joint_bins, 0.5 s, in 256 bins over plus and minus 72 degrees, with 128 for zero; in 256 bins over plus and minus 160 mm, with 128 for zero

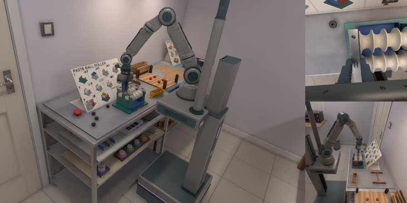R joints -27 29 6 120 -5 32 36, 427 227 161, 0 0 -100, 0 -100 0, 17. Torso joints 595. Base. Camera -427 1211 804, 47 -74 -48, -80 -58 12

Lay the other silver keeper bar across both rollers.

128 130 128 128 128 127 128 1 128 128 128 128
